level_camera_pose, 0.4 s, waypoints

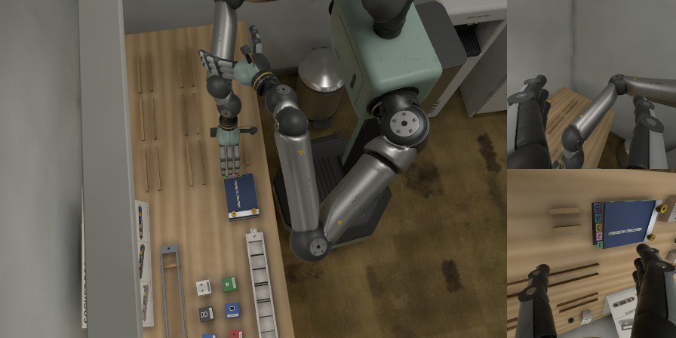R -101 1638 636, -8 95 -32, 18 -30 -94, 126, tips 0 -76 145, 23 74 147, 0 74 147, -23 74 146. L -67 1135 740, -54 24 81, 82 -4 57, 126, tips 0 76 145, 23 -74 147, 0 -74 147, -23 -74 147. Base. Camera 1758, -1 94 33, 100 1 0
R475909409492595468518470406126t500500500i500500500m500500500r500500500 L483784435446524581582496557126t500500500i500500500m500500500r500500500 B500500500

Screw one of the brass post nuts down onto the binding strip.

R479909400497593463570475433126
